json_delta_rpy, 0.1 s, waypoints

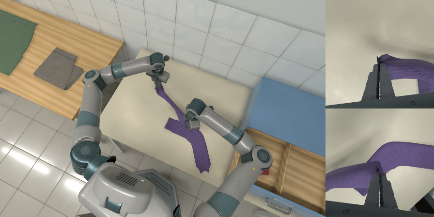R 529 5 129, 1 1 -100, -74 -67 -1, 4. L 637 302 128, 1 0 -100, 12 -99 0, 3. Base. Camera 121 -89 1264, 33 23 -92, 57 -82 0

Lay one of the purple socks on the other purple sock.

{"right": {"position": {"x": -33.1, "y": -127.8, "z": -1.4}, "rotation": {"roll": -0.1, "pitch": 0.5, "yaw": -2.1}, "grip": 0.04}, "left": {"position": {"x": -37.4, "y": -122.5, "z": -0.7}, "rotation": {"roll": -0.3, "pitch": 0.2, "yaw": -2.0}, "grip": 0.01}, "base": {"forward": 0.0, "left": -0.1, "turn_left": 0.0}}
